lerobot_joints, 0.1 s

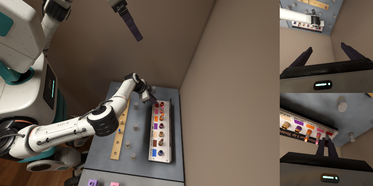R joints 104 7 -117 75 -106 61 -97, 654 -39 103, 57 -6 -82, 11 99 0, 14. L joints 139 -3 -85 35 98 -108 40, 533 39 550, 50 0 -86, 0 100 0, 128. Torso joints 317. Base. Camera 383 -514 858, 21 58 -79, 96 -28 5
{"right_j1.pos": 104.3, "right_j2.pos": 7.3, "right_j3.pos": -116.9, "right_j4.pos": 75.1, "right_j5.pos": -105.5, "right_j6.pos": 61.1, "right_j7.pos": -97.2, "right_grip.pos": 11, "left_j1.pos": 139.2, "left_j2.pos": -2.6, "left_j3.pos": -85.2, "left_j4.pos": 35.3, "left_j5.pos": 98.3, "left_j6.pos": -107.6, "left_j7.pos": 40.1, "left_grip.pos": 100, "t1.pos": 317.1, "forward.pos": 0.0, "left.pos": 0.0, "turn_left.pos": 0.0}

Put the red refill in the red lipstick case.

{"right_j1.pos": 101.5, "right_j2.pos": 3.8, "right_j3.pos": -115.5, "right_j4.pos": 62.3, "right_j5.pos": -102.5, "right_j6.pos": 59.5, "right_j7.pos": -106.7, "right_grip.pos": 0, "left_j1.pos": 139.2, "left_j2.pos": -2.6, "left_j3.pos": -85.2, "left_j4.pos": 35.3, "left_j5.pos": 98.4, "left_j6.pos": -107.6, "left_j7.pos": 40.1, "left_grip.pos": 100, "t1.pos": 317.1, "forward.pos": 0.0, "left.pos": 0.0, "turn_left.pos": 0.0}
